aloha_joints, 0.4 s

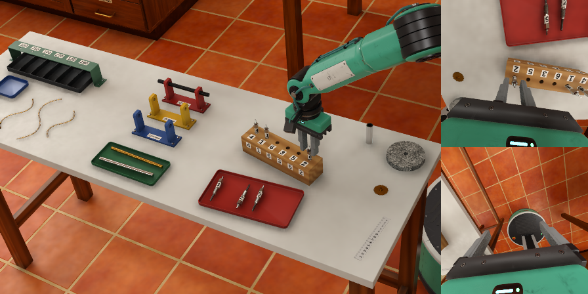R joints 108 6 -87 92 -72 94 -93, 492 97 267, 0 0 -100, 0 -100 0, 110. L joints 7 125 -43 116 114 -48 90, 343 600 94, 0 0 -100, 100 -3 0, 24. Torso joints 563. Camera -501 1694 1398, 54 -50 -68, -75 -65 -12
[0.126, 2.188, -0.742, 2.033, 1.995, -0.842, 1.566, 0.22, 1.879, 0.106, -1.520, 1.608, -1.262, 1.640, -1.621, 1.00, 0.563]

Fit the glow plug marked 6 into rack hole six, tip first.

[0.086, 2.157, -0.740, 2.028, 1.950, -0.812, 1.599, 0.22, 1.879, 0.107, -1.519, 1.609, -1.262, 1.640, -1.620, 1.00, 0.563]
